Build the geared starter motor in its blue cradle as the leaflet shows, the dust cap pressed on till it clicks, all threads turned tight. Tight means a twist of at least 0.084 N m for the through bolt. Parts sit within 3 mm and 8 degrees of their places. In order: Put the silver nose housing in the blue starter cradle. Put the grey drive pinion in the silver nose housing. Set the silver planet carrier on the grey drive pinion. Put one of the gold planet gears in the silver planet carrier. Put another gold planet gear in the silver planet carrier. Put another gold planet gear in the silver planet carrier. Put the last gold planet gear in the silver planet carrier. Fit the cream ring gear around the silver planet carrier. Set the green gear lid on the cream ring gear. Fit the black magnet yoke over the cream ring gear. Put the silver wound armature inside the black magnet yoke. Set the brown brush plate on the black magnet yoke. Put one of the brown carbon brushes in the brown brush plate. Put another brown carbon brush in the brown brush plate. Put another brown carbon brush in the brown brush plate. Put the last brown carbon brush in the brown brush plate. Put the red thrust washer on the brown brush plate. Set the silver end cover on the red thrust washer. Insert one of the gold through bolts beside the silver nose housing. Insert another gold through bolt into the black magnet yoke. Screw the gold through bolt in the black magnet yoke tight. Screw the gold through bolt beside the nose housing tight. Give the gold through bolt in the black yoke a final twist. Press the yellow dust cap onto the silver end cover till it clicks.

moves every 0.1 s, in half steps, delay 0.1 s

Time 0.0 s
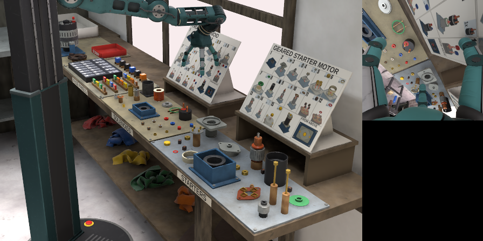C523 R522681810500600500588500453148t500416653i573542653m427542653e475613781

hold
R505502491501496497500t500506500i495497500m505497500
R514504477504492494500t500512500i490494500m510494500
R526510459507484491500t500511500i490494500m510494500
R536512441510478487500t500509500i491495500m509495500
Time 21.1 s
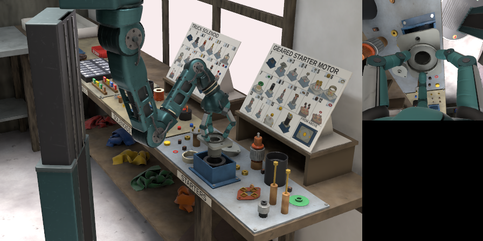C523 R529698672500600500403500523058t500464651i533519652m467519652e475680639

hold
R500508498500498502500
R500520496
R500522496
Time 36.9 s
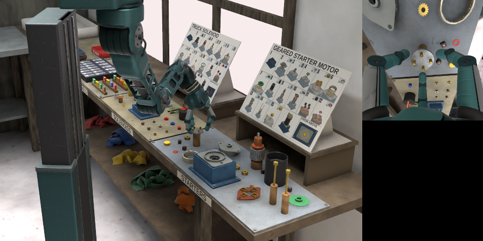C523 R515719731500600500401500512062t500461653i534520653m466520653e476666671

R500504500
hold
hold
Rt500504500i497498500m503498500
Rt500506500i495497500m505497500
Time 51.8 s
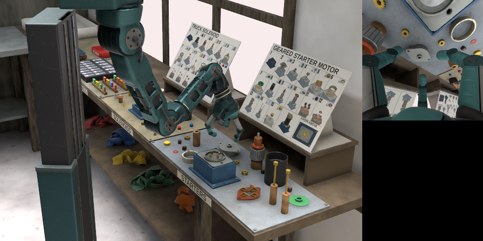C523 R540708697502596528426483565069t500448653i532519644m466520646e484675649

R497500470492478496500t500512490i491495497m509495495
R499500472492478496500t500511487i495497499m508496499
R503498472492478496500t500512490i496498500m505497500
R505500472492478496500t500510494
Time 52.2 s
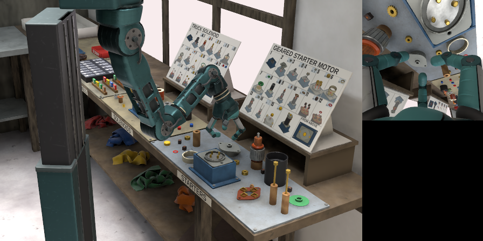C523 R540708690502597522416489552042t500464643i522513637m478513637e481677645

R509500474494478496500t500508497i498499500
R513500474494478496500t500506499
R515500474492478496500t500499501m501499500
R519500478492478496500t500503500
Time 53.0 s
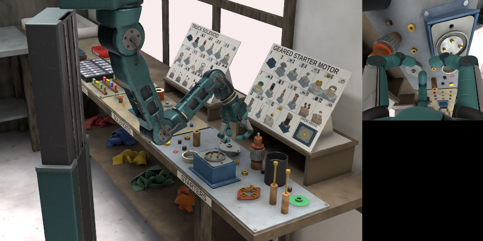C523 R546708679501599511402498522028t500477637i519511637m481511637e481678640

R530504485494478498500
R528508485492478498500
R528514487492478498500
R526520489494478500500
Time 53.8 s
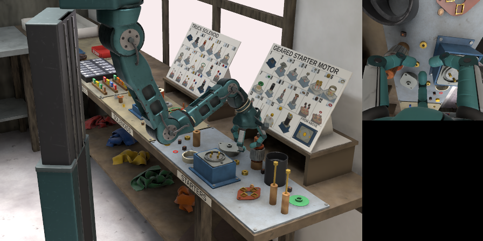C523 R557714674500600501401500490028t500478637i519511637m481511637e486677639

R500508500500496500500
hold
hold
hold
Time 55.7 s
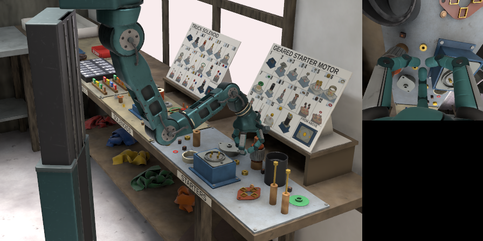C523 R557717674500600501401500486012t500486642i512507641m487507641e485678638

R502544496m501500501
R500554498i500500501m500500501
R500554498i501501502m499501502
R500548500
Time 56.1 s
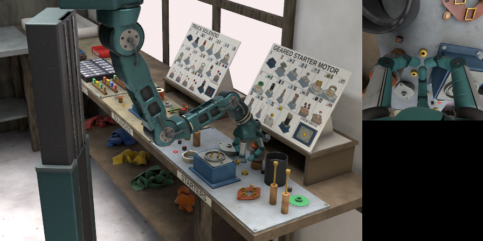C523 R558726673500600500401500486010t500486643i511506642m489506642e484678637

R500536500i501501502
R500524500i501501502m499501502
R500512500i501501502
Rt500499501i501501502
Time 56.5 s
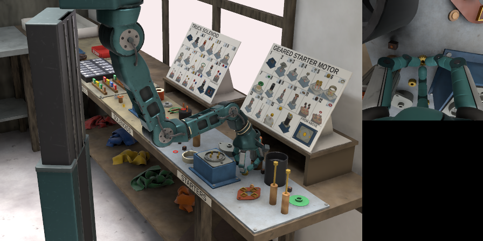C523 R558734673500600500401500486012t500486643i513507645m487507644e483679637

Ri502501502m498501502
Rt500498502
Rt500498503i502501502m497502502
R500504492t500498503
R502504486t500498503m496502502
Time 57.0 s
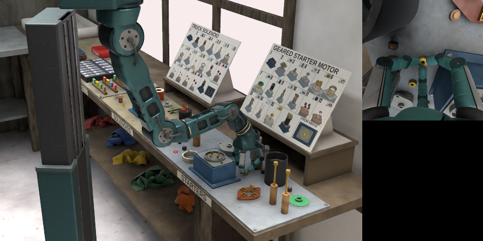C523 R558734673500600501401500486015t500484645i515509647m488507644e483679637

R504504480t500497503i502501501m497502502
R507504476t500497503i502501502m498501502
R505504476t500496503m501500501
R504504480t500497503m503498501
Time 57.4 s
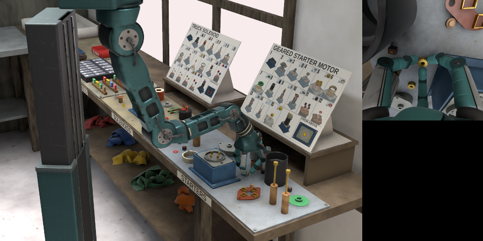C523 R559734670500600501401501486021t500481649i517510649m485509645e483679636

Rt500497502i501501501
Ri502501501
R500504498498500500500
Ri501501501m498501502
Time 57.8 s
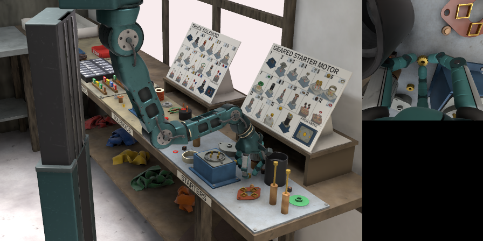C523 R559734667500600501401500486022t500477652i519511651m488507645e483679635

Rm496503502
R500500498t500486498i515509498m510494492
R500482498t500487491i511506489
R500460498t500494486i506503485
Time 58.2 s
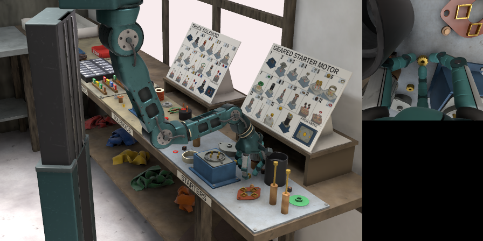C523 R559734667500600500401500486026t500473652i522513651m490506644e483679635

R498442500t500502487i498499488
R498434500t500507493i493496495
R500434500498496496500i493496498
R500450500496492490500t500504499i495497500
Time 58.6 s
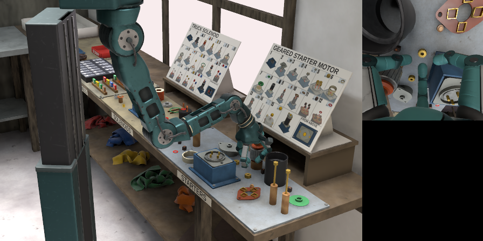C523 R559723667501600500401501486024t500470638i526515637m499501637e484679635

R500502502494488482500t500505500i497498500
R500548502493486476500t500504500m481511500
R498558502492488480500m480512502
R498544500494492486500m484509500
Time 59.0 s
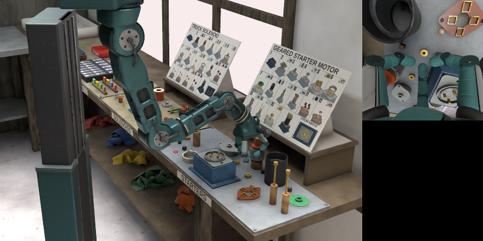C523 R560722667513599497403512477018t500476637i520512637m496503637e478680634

R500524500
R500508500m499501499
hold
hold
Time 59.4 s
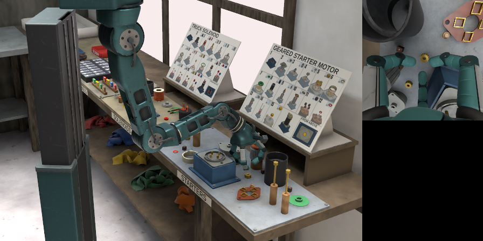C523 R560728667520598495405518474030t500477637i520511637m480511637e475681632

R500512500
R500526498
R500536498
R498538500
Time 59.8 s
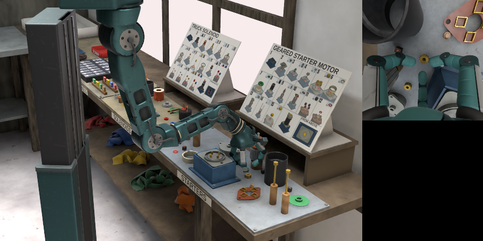C523 R560730667520598495405518474029t500477637i520511637m480511637e475681632

R500530500500498498500
R500522500
R500512500500500500500
hold
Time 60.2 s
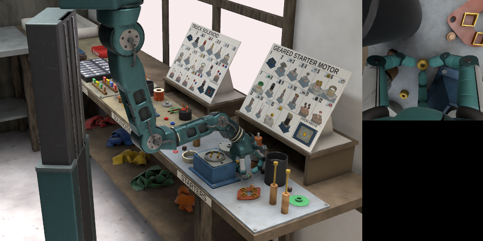C523 R560737667520598495405518473029t500477637i520511637m480511637e474681632

R500498500
hold
Rt500503500i497499500m503498500
Rt500506500i496497500m505497500
Ri495497500
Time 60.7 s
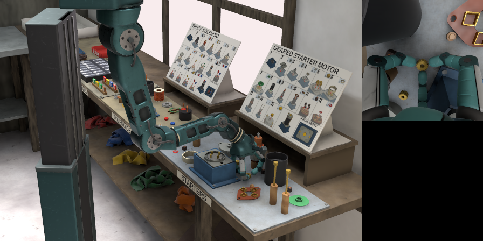C523 R559738667520598495405518473026t500478637i519511637m482511637e474681632

Rt500504500i495497500m505497500
Rt500504500i495497500m505497500
Rt500499500i498499500m501500500
Rt500501498i497498497m503498497
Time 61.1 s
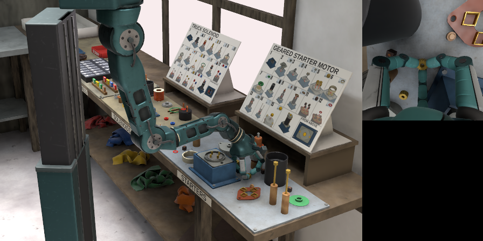C523 R559737667520598495405518473017t500483637i514508638m486508638e474681632

Rt500503497i495497496m506497495
Rt500505496i494496495m508496494
Rt500505497
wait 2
R500482500500502500500
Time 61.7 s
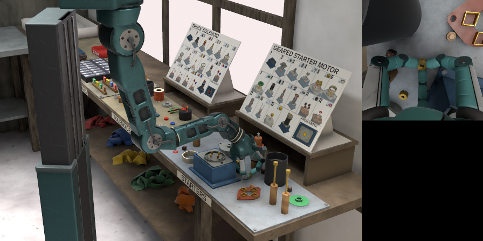C523 R559738667520598495405518473017t500482636i514508636m486508637e474681632

R500460500500504500500
R494436502500510500500
R486416506500516500500
R470410509500522500500
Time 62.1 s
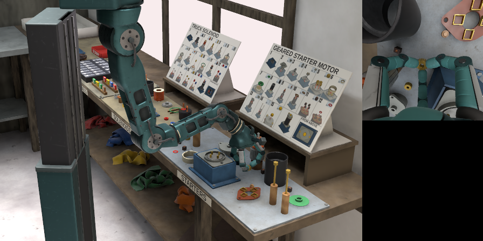C523 R558727667520598494404518478017t500482636i514508636m486508637e474681632

R452418513500524502500
R430442518500526502500
R413466524498526500500
R405488526498524500500
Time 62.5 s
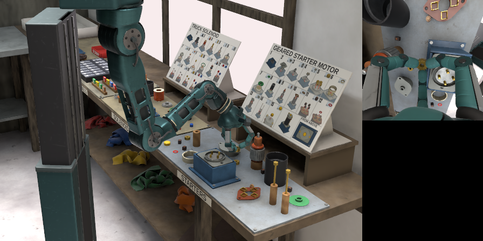C523 R546712671519598491402518496017t500482636i514508636m486508637e473681634

R409504526500522502500
R434514518500516502500
R458516511498510502500
R480512504
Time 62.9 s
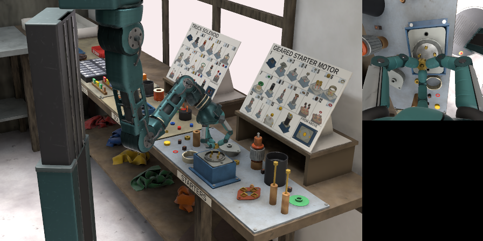C523 R529712675518598488402519510017t500482636i514508636m486508637e467682634

Ri495496496m507495494
R500502500i495496496m507494494
Ri495496496m507494494
Ri495496497m507494495
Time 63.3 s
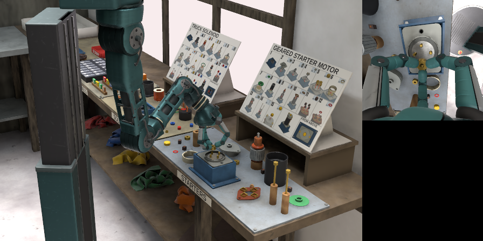C523 R528714675516598487402518511017t500482636i514508636m486508637e466682633

R498504502504498500500i495496497m507494495
R496510502508498500500i495496496m507494494
R498514500i495496496m507494494
R500516498i495496496m506494494
R500518500i495496496m506494494
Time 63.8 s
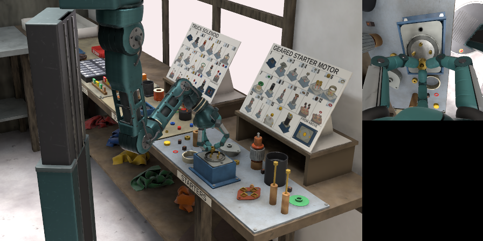C523 R527715676516598491402517511016t500482637i514508636m486508637e465683632

R500518502i495496497m506494495
Ri495496497m506494495
R500504500i495496497m506494495
Ri495496496m506494495
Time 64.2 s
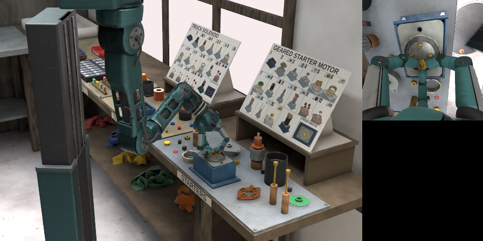C523 R527719676516598490402517511016t500482637i514508636m486508636e464683631

Ri495496496m506494495
Rt500504497i496497497m505495496
R500500500t500501499i499499499m502498499
Rt500499500i500500501m499500500
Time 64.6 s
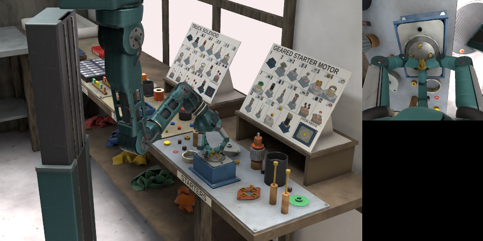C523 R527719676516598491402517511016t500482637i514508636m486508636e464683631

R500498500t500498500i501501500m499501500
R500494500t500498500i502501500m498501500
R502484500t500497500i503502500m497502500
R500472504500498500500t500499500
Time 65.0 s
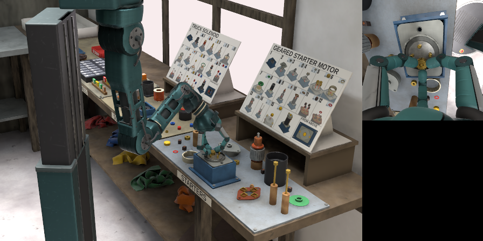C523 R527718676516598491402517511019t500481637i515508636m485509636e464683631

R497468522500488502500
R497472540500476504500i501501500
R497488552502470506500
R495506554502468506500
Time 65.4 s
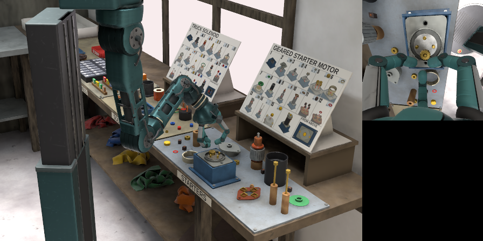C523 R527712680516598492401516502023t500480637i517510636m483510637e466682634

R495516552504468506500
R495518548504468504500
R495520544504468504500
R495522544504466504500
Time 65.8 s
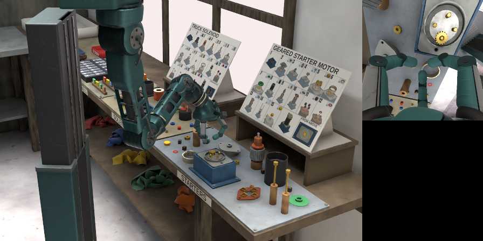C523 R526715692513599497403512478024t500480637i517510636m483510637e468682637

R497524546504466502500
R497526546504468502500
R495530546504470502500
R495534542504472502500
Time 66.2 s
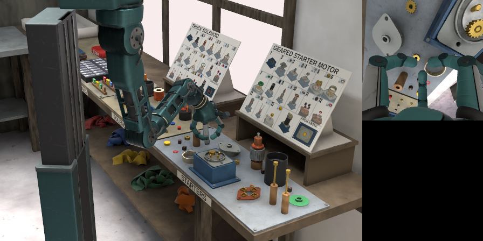C523 R525720702511599502412510454024t500480637i517510636m483510637e469681639

R497532532504478502500
R500528518504484502500
R500516508
hold
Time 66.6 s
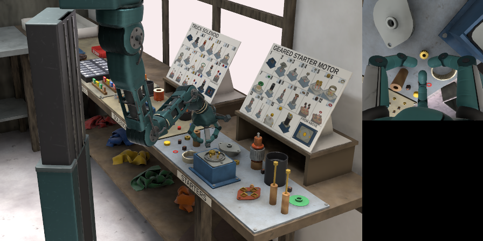C523 R524727710508599506421510440024t500480637i517510636m483510637e470681641

hold
hold
R500514496t500498500i502501500m498501500
R502528494
R502536496t500498500i502501500m498501500
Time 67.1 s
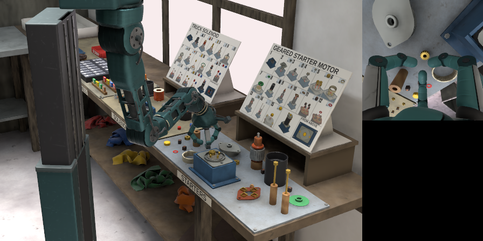C523 R524729710508599507421510439025t500479637i518510636m482510637e470681640

R502536498
R500530498
R500520500
R500510500
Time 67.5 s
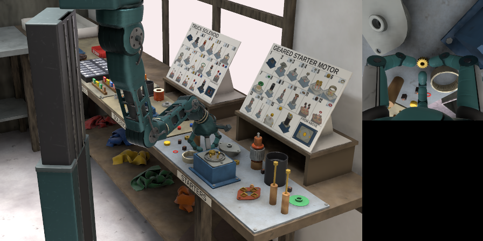C523 R524736709508599507421510439029t500477637i519511636m481511637e469681639

hold
R500500500
hold
Rt500504500i498499500m503499500
R500500500t500506500i496498500m504497500
hold
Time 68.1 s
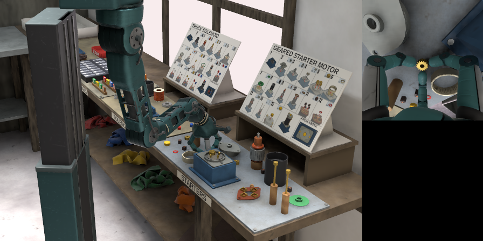C523 R524738709508599507421510439028t500478637i519511636m481511637e469681639

Rt500504500i496498500m505497500
Rt500504500i496498500m505497500
Rt500499500i496498500m500500499
Rt500500499i499499499m502499498
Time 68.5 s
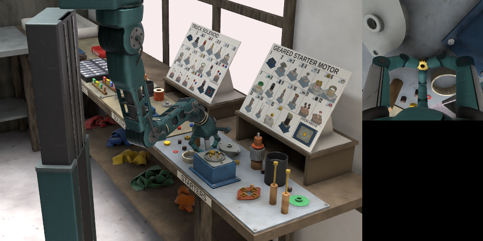C523 R524737709508599507421511439017t500484637i515509637m485508637e469681639

Rt500502497i497498497m505497496
Rt500503498i497498497
hold
Rt500504498
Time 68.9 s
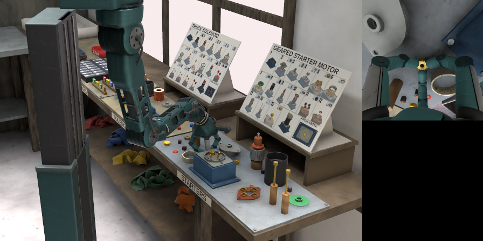C523 R524737709508599507421510439017t500483636i514508636m486508636e469681639

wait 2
R500484500
R500466498500502500500
R500442496500508500500
R500424488500512500500
